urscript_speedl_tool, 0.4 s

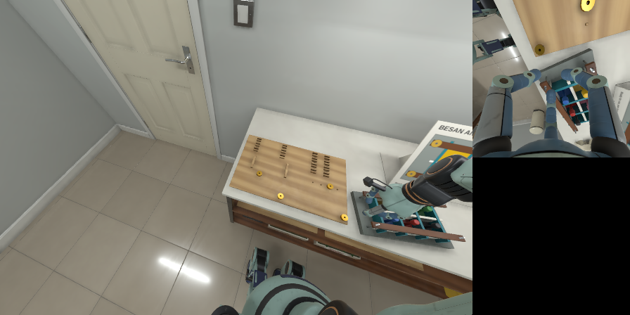R 468 550 141, 1 100 0, 91 -1 42, 38, tips 0 -27 147, 23 13 147, -23 13 147. Base. Head 19 58. Camera 1473, 0 84 54, 100 0 0

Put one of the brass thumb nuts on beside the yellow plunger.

speedl(in_tool([0.023, -0.087, 0.129, 0.00, 0.00, -1.03]), a=5)
rq_move(186)
set_thumb([0.000, 0.000, 0.000])
set_index([0.000, 0.000, 0.000])
set_middle([0.000, 0.000, 0.000])
set_base([0.000, 0.000, 0.000])
set_head([0.00, 0.00])
